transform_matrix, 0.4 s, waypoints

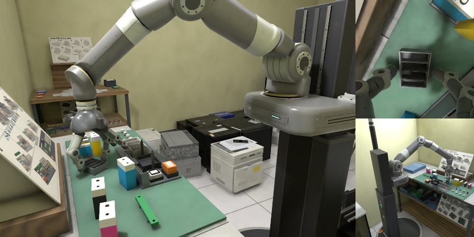R 688 -162 44, 2 2 -100, -78 -62 -3, 67, tips 0 -46 176, 30 124 157, 0 44 178, -30 125 157. Camera 650 627 394, -31 -91 -28, -94 33 -3
matrix: 0.622 -0.783 0.021 0.688 -0.783 -0.622 0.018 -0.162 -0.001 -0.027 -1.000 0.044; gripper: 0.067; thumb: 0.000 -0.046 0.176; index: 0.030 0.124 0.157; middle: 0.000 0.044 0.178; ring: -0.030 0.125 0.157

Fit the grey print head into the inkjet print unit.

matrix: 0.631 -0.775 0.025 0.688 -0.776 -0.631 0.017 -0.162 0.003 -0.030 -1.000 0.040; gripper: 0.064; thumb: 0.000 -0.043 0.176; middle: 0.000 0.041 0.178
